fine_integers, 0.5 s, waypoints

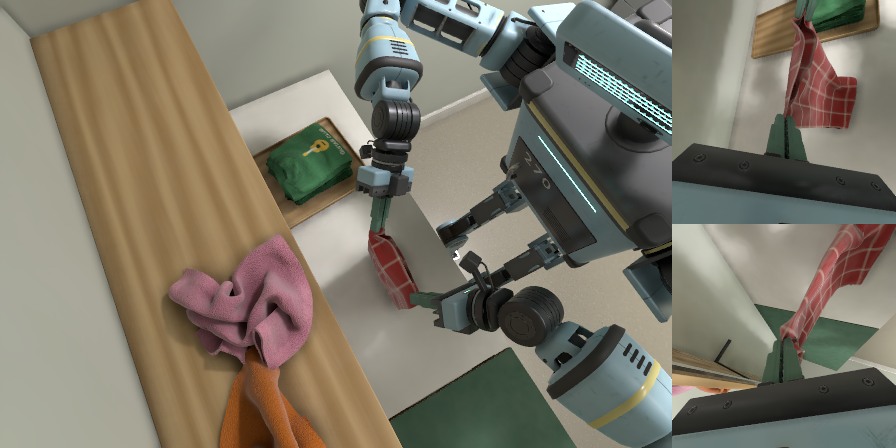R 480 -84 325, 41 62 -66, -85 0 -53, 2. L 477 80 324, 46 -48 -75, -85 0 -52, 2. Base. Camera 670 116 1044, -15 -31 -94, -91 42 0
48049,-8412,32532,-17791,14525,1033,198,47702,8017,32439,-19024,21946,-10954,217,0,0,0

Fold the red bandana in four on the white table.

48043,-8401,32530,-17787,14530,1032,0,47657,8022,32466,-19022,21950,-10954,0,-1,6,0
